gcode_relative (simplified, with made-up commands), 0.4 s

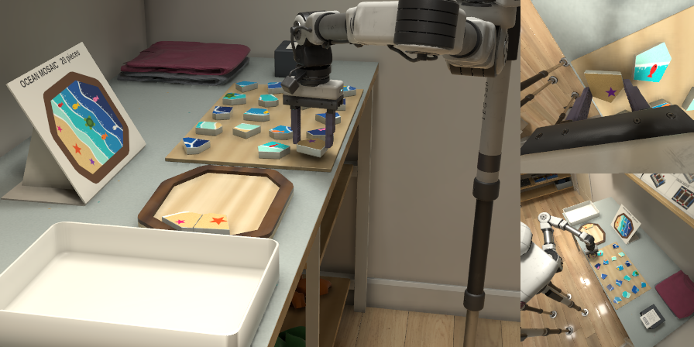R 543 -68 45, 0 1 -100, 84 -54 0, 57. Base. Camera 939 1526 626, -16 -91 -37, -98 18 -2

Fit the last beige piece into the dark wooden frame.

G91 G1 X10.3 Y16.4 Z20.1 A0.0 B0.0 C-2.4 S50.2
